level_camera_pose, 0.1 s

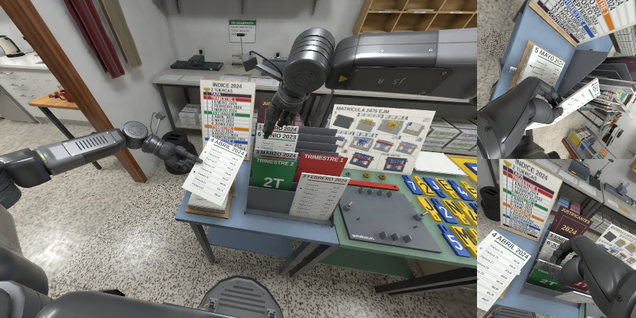R 86 276 385, -23 97 -8, 28 15 95, 14, tips 15 33 124, 24 61 126, 7 62 125, -10 40 66, -21 39 59. L -136 410 392, 92 7 -39, -11 -90 -42, 0, tips 15 -39 124, 23 -54 125, 6 -53 125, -10 -43 56, -22 -42 50. Base. Head 8 45. Camera 600, 0 71 70, 100 0 0
R521569346477597492528515595014t500500500i500500500m500500500r500500500l500500500 L466602348592507461489410458000t500500500i500500500m500500500r500500500l500500500 B500500500 E500500

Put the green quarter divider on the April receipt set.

R525572345487599504525500597014l500500501 L463608350595503468493405470000t502483494i498508497m499508496
